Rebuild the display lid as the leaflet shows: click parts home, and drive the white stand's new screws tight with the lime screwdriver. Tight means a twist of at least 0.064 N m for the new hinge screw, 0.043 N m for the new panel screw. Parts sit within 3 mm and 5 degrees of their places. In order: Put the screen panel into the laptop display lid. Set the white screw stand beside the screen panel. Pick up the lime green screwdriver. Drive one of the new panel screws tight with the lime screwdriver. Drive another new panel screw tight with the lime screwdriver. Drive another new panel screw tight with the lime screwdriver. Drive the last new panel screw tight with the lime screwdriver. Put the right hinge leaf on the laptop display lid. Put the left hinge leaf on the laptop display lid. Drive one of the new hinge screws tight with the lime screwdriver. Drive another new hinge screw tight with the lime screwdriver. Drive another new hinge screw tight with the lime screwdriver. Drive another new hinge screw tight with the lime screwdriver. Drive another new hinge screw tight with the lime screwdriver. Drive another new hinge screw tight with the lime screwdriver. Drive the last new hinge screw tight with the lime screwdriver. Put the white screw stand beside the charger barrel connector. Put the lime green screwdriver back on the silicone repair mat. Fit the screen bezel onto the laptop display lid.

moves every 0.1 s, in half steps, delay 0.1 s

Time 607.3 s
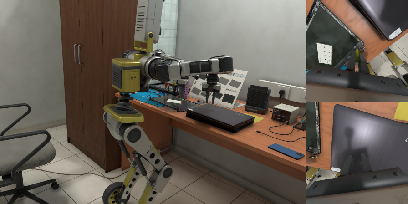C517 R595620647502600505593500464026e591548574 L554619675498600501450500413010e509559730

hold
L500504500500506500500
hold
hold
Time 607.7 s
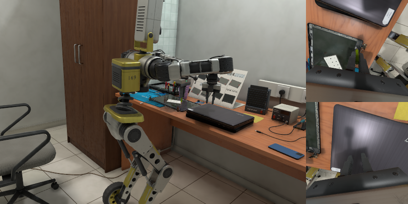C517 R595620647502600505593500464026e591548574 L553619675498600501433500426010e509559730

L500500500500490500500
L500494500500474500500
L500494500500448500500
L500498500503420499500
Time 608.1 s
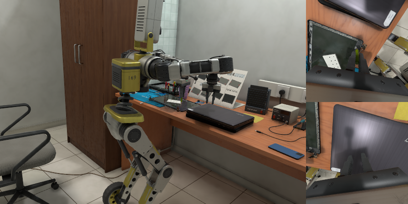C517 R596620647502600505593500464026e591548574 L554618675498600501444500417010e509559730

L500500500503398499500
L500500500503386499500
L499500502503380499500e499496502
L500500500503380499500
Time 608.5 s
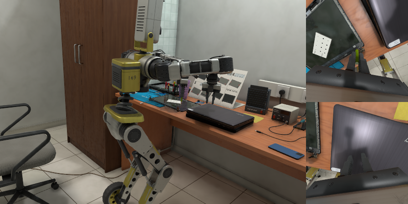C517 R596620647502600505593500464026e591547574 L553618675498600501517502402010e509559730

L500500500503380497500
L498500499503380497500
L498500499503380499500
L500500500501378498500
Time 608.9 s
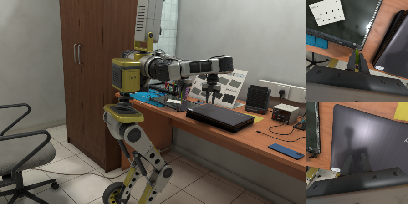C517 R596620647502600505593500464026e591547574 L553618675498600502588502452010e509559730

L500500500501378498500e499496502
L500500500503380499500
L500500500503380499500
L498500499503380497500
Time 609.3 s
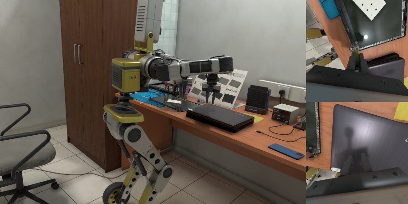C517 R595620647502600505593500464026e591547574 L553618675498600501592502539010e509559730

L498500499503380497500
L501500498503380499500
L500500500503378499500
L500500500503378499500e503494499
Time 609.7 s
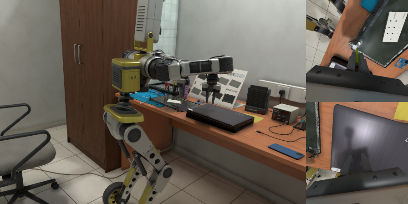C517 R596620647502600505593500464026e591547574 L553618675498600501527499596010e509560730

L500500500503380499500
L503500499503380499500
L501500498503380499500
L500500500503380499500
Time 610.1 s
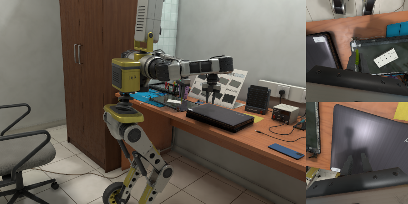C517 R596620647502600505593500464026e591547574 L553618675498600501441498581010e509559730

L500500500503380499500
L502500501503378499500
L502500501503378499500
L500502500503388499500e499494502
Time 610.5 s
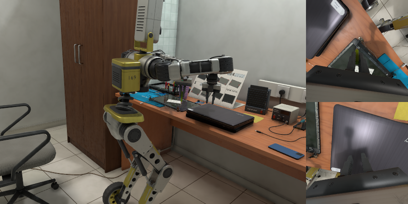C517 R596620647502600505593500464026e591547574 L553618675498600501400498503010e509560730

L500504500503430499500
L500506500
L500506500500496500500
L500504500500506500500
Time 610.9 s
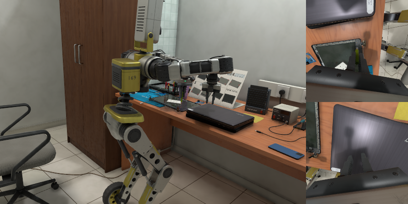C517 R595620647502600505593500464026e591548574 L553619675498600502407499462010e510559730

L500504500497550501500
L498504499497596501500
L498504499497618501500
L500504500497622501500
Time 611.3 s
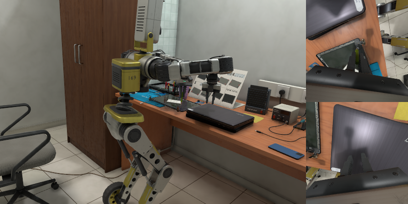C517 R596620647502600505593500464026e591548574 L553619675498600502400498507010e509559730

L500504500497622503500
L500504500497622501500
L500504500496624501500
L499504502496624501500
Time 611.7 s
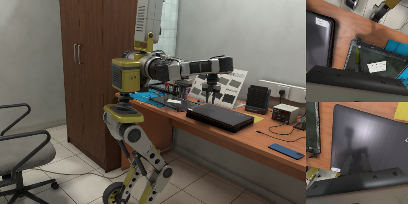C517 R595620647502600505593500464026e591548574 L553619675498600502443497582010e509560730

L500504500497622501500e499494502
L500504500497622501500
L500504500497624501500
L500504500495624502500
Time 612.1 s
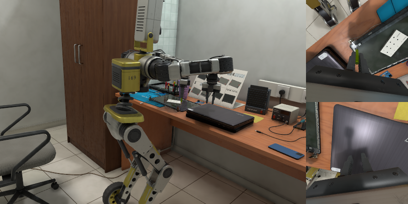C517 R596620647502600505593500464026e591548574 L553619675498600502529499596010e509559730

L500504500495622502500
L500504500496622501500
L500504500497624501500
L500504500497624503500
